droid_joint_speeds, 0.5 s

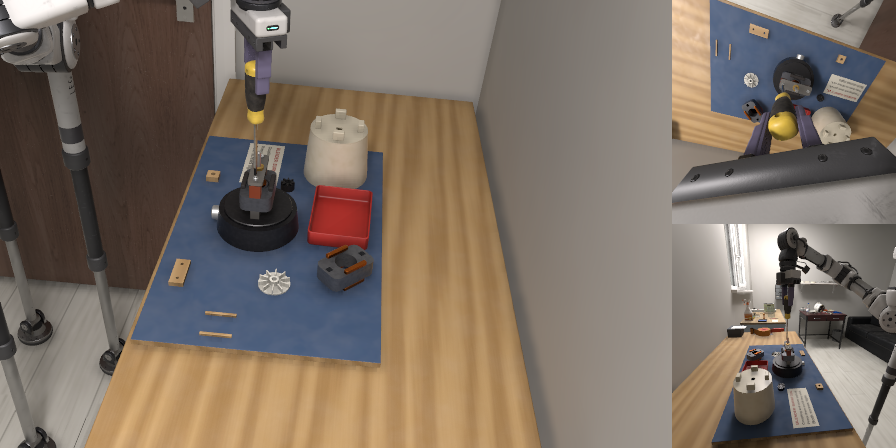R joints 62 117 -69 103 -58 102 1, 666 -16 325, 0 0 -100, -75 66 0, 32. Torso joints 601. Base. Camera 1122 -900 827, -26 75 -61, 92 38 8

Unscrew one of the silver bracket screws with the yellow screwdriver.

[0.00, 0.00, -0.01, -0.01, -0.01, 0.00, 2.12, 1.00, 0.002, 0.000, 0.000, 0.000]
